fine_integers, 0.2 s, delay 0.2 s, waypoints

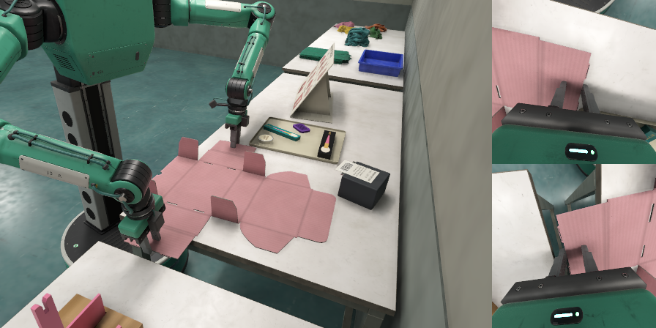R 620 -330 813, -4 17 -98, -25 95 18, 31. L 471 219 814, 2 -7 -100, -26 96 -7, 31. Base. Camera 1131 -714 1422, -46 72 -52, 82 57 5
61954,-33045,81270,3917,-30893,-2770,3057,47109,21944,81380,-4193,31028,-1101,3073,0,0,0

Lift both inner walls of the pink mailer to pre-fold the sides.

61891,-32602,81670,3957,-30842,-2961,2968,47172,21502,81780,-4144,30995,-1532,2968,-1,81,3
